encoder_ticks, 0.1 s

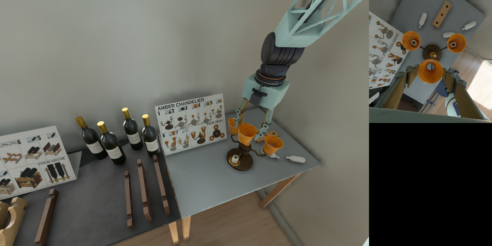R joints -10 18 125 -1 36 41, 591 95 292, 2 -1 -100, -50 -86 0, 82. Torso joints 146. Base. Camera 59 233 780, 69 20 -69, 28 -96 0
1935,2253,3468,2039,2460,2512,82,146,0,0,2048

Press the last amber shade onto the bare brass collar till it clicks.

1914,2243,3523,2050,2428,2524,73,146,0,0,2048
